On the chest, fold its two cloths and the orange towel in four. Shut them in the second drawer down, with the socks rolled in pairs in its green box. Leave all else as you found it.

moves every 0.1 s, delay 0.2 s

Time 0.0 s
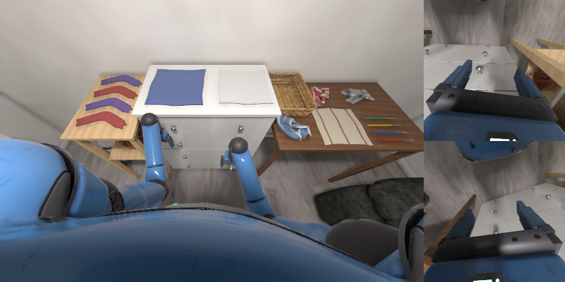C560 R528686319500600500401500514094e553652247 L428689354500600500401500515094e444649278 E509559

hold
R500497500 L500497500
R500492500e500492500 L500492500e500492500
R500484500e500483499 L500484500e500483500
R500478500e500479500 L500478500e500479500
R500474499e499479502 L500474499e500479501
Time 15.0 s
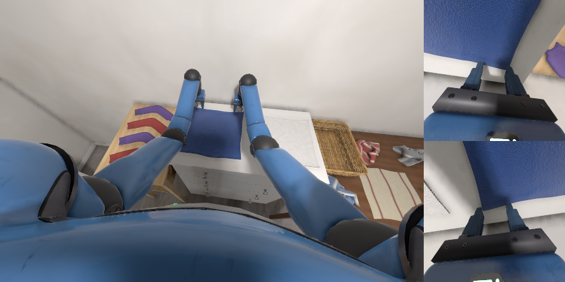C560 R543664400502598517401500513050e549616310 L479664409502599517401500513049e463620322 E509559

R499505500
R500501500 L500501499501499500500
hold
hold
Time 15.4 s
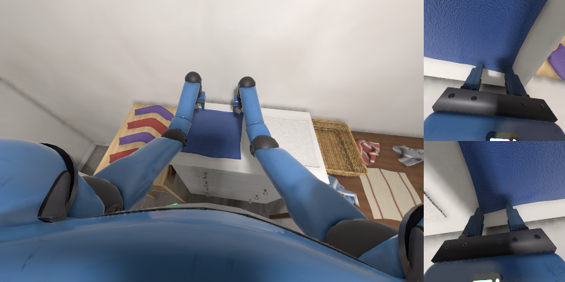C560 R542666400502598517401500513050e549615311 L480666409502598517401500513049e463620321 E509559

hold
L500500500
R500500500
R500501500 L500502500
R500502500 L500503500
L500503500
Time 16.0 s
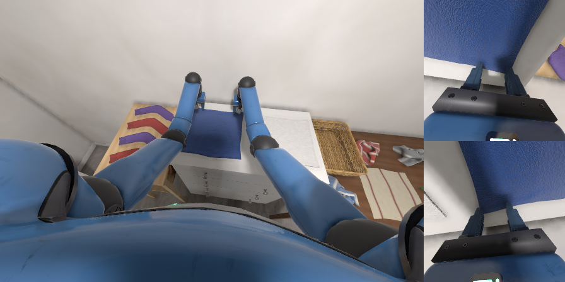C560 R543666400502598517401500513050e549615311 L480667409502598518401500512049e463621321 E509559

R500501500 L500502500
L500502500
R500502501
R500503501 L500503501
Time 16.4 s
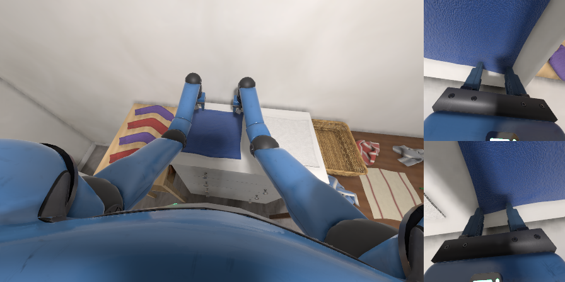C560 R543667400502598518401500513050e549615311 L480667409502598518401500512049e463621321 E509559

R500503501500500501492 L500503501500500500493
R500503501 L500503500
R500503501
hold
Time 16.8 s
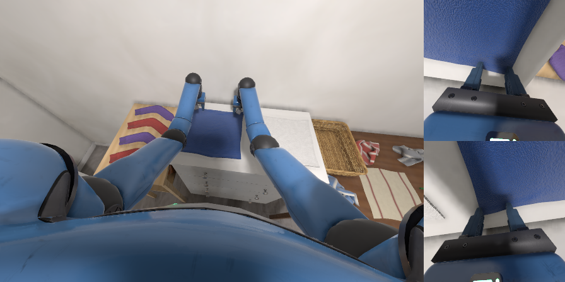C560 R543668401502598518401500513050e549615311 L480668410502598518401500512049e463621322 E509559

hold
R500504501 L499504501
R500504501500500499495 L499504501499500500495
hold
R501504500 L499504500500500500500
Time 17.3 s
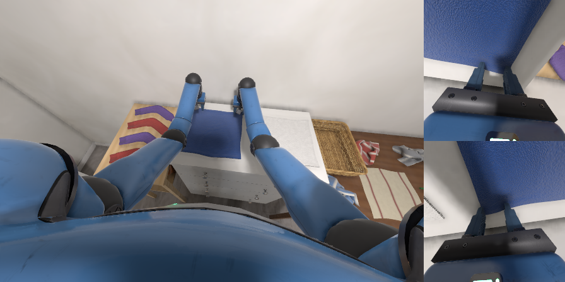C560 R542668401501598518401499513042e549615312 L480668410502598518401500512042e463621322 E509559

hold
R501504500499500500494 L499505501500500500494
hold
hold
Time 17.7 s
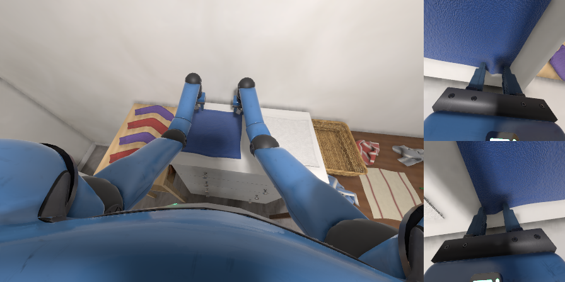C560 R542668401502598518401500513038e549615312 L480668410503598518401500513038e463621322 E509559

R502505500
R502505500500500500494 L499504500499500501494
hold
L500505501500500500500
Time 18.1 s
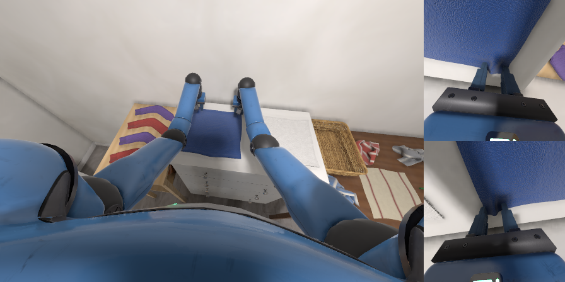C559 R542668401502598518401499513027e549615312 L480668410503598518401500513027e463621322 E509559

hold
R501505500499500499493 L499505500500500500493
hold
hold
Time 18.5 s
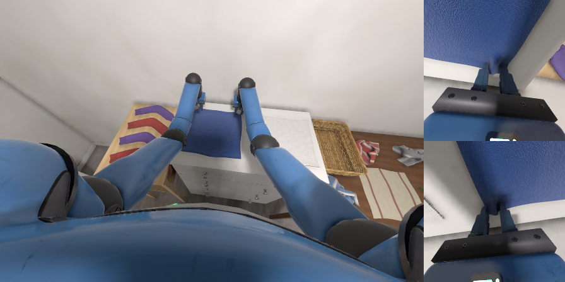C559 R542668401501598518401499513021e549615312 L480668410503598518401500513021e463621322 E509559

R501505500500500500500
R501505500500500500495 L499505501499500500495
hold
hold
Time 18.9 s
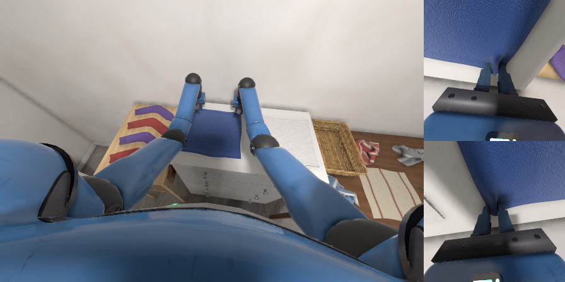C559 R542668401501598518401499513016e549615312 L480668410503598518401501513016e463620322 E509559

L498506501500500501500
R501505500499500499494 L498505501500500501493
hold
hold
hold
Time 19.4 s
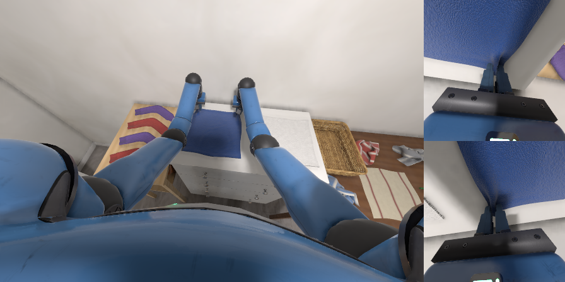C559 R542668401502598518401499513011e549615312 L480668410503598518401500513011e463620322 E509559

R502506500500500500495 L498505500500500501496
hold
R503505500 L497505501
hold
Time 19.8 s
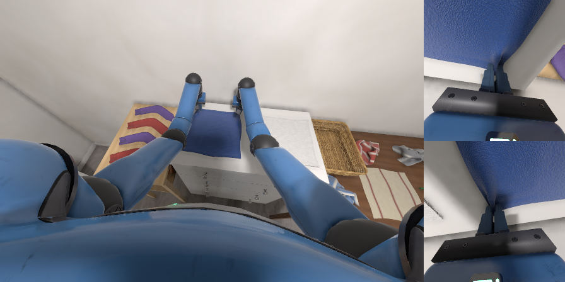C559 R542668401501598518401499513009e549615312 L480668410503598518401501513009e463621322 E509559

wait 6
R503506500
hold
hold
R503505500
L497506501
hold
R503506500 L497505501
hold
hold
R503505500
hold
hold
hold
R503506500
hold
hold
R501499500499501498500 L499499500
R499492500 L501491499
R498482498 L501481497
R497473494501500498500 L501473494
